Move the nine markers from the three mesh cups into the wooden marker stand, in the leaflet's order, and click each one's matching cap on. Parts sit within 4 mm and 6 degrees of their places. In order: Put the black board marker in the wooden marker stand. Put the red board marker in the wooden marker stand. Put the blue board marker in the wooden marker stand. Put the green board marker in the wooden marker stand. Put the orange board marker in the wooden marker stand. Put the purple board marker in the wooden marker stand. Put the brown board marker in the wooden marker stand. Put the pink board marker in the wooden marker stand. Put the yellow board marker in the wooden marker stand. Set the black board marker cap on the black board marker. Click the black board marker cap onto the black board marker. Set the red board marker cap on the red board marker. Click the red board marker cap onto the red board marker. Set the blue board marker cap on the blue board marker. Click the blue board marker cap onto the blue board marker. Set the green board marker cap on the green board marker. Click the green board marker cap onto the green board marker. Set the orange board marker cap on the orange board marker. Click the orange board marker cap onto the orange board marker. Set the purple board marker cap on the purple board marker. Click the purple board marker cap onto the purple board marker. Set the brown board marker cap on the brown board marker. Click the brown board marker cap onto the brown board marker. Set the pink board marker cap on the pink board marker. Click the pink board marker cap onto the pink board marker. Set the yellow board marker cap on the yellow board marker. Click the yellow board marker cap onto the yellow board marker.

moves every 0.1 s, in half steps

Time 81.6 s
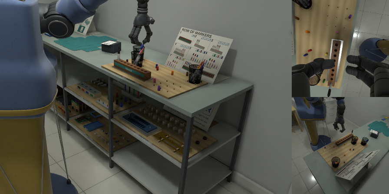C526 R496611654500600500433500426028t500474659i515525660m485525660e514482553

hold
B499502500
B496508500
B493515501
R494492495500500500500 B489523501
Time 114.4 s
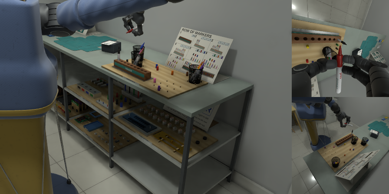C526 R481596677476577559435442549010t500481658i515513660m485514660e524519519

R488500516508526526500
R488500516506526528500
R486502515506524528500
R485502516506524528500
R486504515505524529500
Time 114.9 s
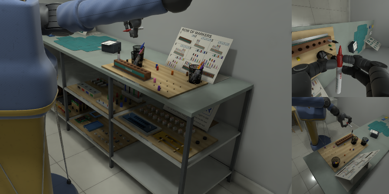C526 R477597682473566570468425558010t500481658i515513660m485514660e525527516

R488504516505522529500
R488504516507522531500
R487502517507522531500
R486504515505520532500
R486504515505518532500
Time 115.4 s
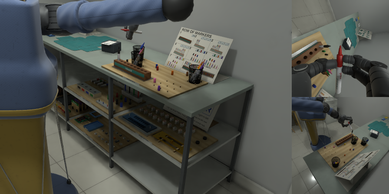C526 R474598686470556577499419559010t500481658i515513660m485514660e527535514

R486506515504518534500
R487506517503518532500
R485508516504518534500
R486508515504516534500
R486510515504514534500
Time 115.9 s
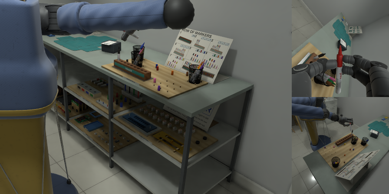C526 R471601691467543584537424553010t500481658i515513660m485514660e528542514

R488512516503514535500
R488514516503514535500e509536505
R488512516503514535500e509536505
R486514515503512535500e509532507
R486516515503510535500e510532510
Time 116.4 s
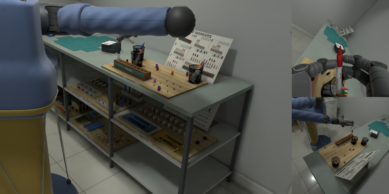C526 R468604695465530589566440546010t500481658i515513660m485514660e531551517

R487518513503510535500
R490520513503510538500
R490522513503508538500
R489524511503506538500
R490526510502506537500
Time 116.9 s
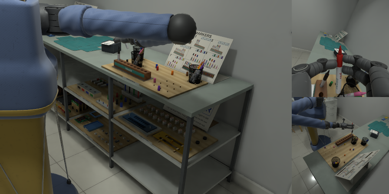C526 R466611698463516592585466540010t500481658i515513660m485514660e534559522

R491530508502506537500e510536526
R491530508503504535500e512538527
R494534505503504535500
R495536504503502535500
R496538502502502530500
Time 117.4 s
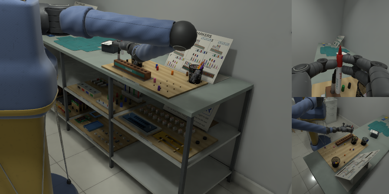C526 R464620700463503593593496537010t500481658i515513660m485514660e536567530

R497534500502502520500
R497530500501500508500
R497528500500500503500
R498518499
hold
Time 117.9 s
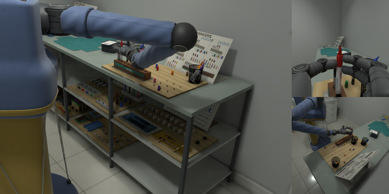C526 R464627700464500593593502536010t500481658i515513660m485514660e538569537

hold
hold
R501506493e499506489
R503512487
R503510490
R500504497
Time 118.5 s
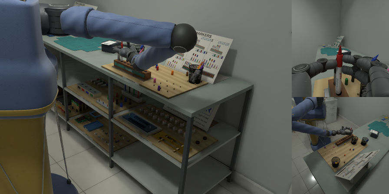C526 R465629699464500593593501536010t500481658i515513660m485514660e538570536

R496504502
R496504502
R498504503
R498502503
R498502503
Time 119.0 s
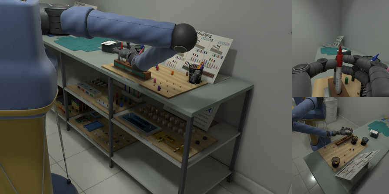C526 R465630699464500593593501536010t500481658i515513660m485514660e538571538

R496502502
R496502502
R496502502
R497506500
R498508499
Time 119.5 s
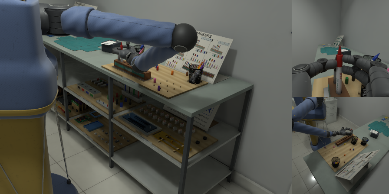C526 R464632700464500593593501536010t500481658i515513660m485514660e539571540

R498506499
R498504499
R498502499
hold
hold
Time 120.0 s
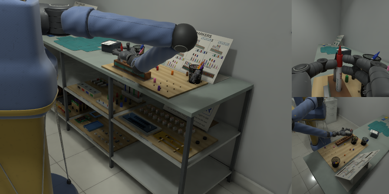C526 R465633700464500593593501536010t500481658i515513660m485514660e539571541

hold
R498504499
R498514499e509488525
R498522499e512480547
R496528499e513480558
R497524500e510488549
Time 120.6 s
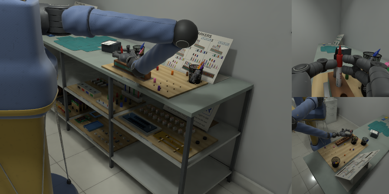C526 R465638700463500593593501537010t500481658i515513660m485514660e541568549

R498518499e509492535
Re504496521
hold
hold
hold
Rt500506497i500495498m500494497
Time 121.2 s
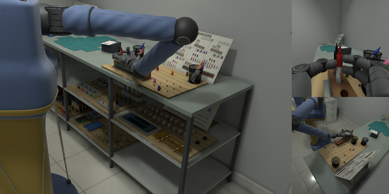C526 R465640700464500593593501536010t500481658i515513660m485514660e542567553

Rt500502499i500498499m500498499
Rt500499500i500501500m500501500
Rt500498500i500502500m500502500
Rt500497500i500503500m500503500
R497498500t500496500i500504500m500504500
Rt500495500i500508500m500507500
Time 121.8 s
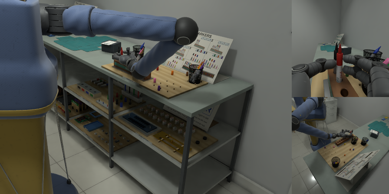C526 R465641700464500593593501536017t500478659i515516660m485517660e542567553

Rt500498500i500506500m500505500
hold
hold
hold
hold
R502484484e498484486
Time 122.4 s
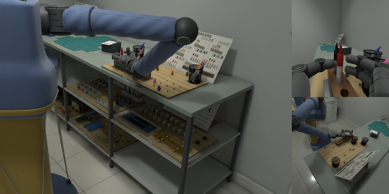C526 R465641700464500593593501536024t500476659i515522660m485522660e542567553

R508470471
R510454465e489464449
R509448469
R505452481
R503464492
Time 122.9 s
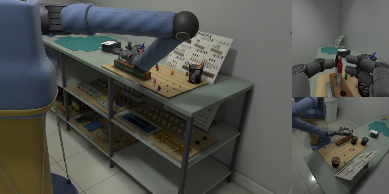C526 R467630693464500593593501536024t500476659i515522660m485522660e539559541

R500480497
hold
hold
hold
Rt500498503i500503503m500503503
Rt500484514i500517513m500517513
